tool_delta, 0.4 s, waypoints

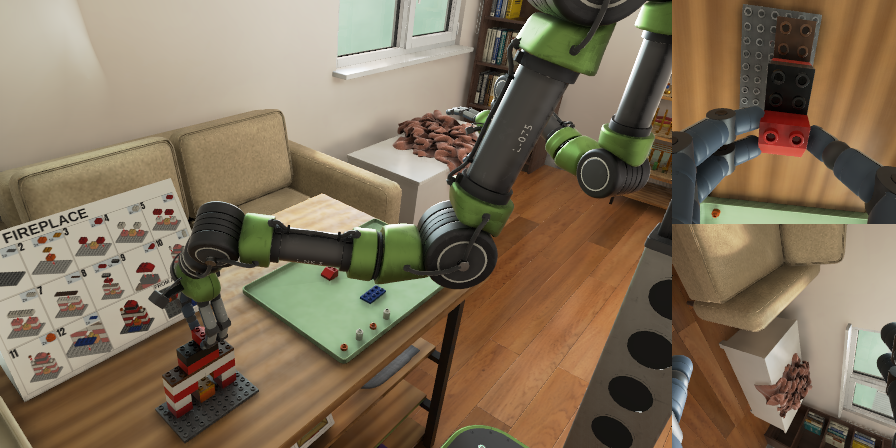R 382 482 1389, -45 50 74, -34 -86 38, 126, tips 0 -75 146, 12 74 147, -12 74 147. L -205 604 661, 1 100 -2, -75 2 66, 25, tips 0 21 144, 12 -21 146, -12 -22 146. Base. Camera 751, 2 50 87, 100 -4 0

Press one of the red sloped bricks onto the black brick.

R500500500500500500500t500500500i500500500m500500500 L499499512500500500485t500478492i500521492m500520493 B500500500
